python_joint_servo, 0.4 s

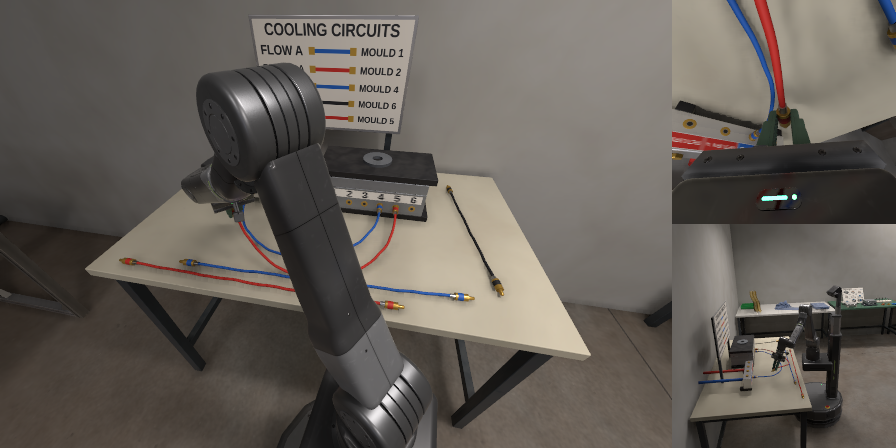R joints -65 35 81 -12 35 23, 407 523 93, 31 38 -87, -77 64 0, 18. Torso joints 320. Base. Camera -89 29 571, 73 24 -64, 32 -95 0
arm.servo_j([-1.129, 0.614, 1.417, -0.211, 0.618, 0.394])
arm.gripper.move(0.018)
torso.move(0.320)
base.move(0.000, 0.000, 0.000)

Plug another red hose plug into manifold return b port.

arm.servo_j([-1.063, 0.617, 1.449, -0.405, 0.650, 0.762])
arm.gripper.move(0.000)
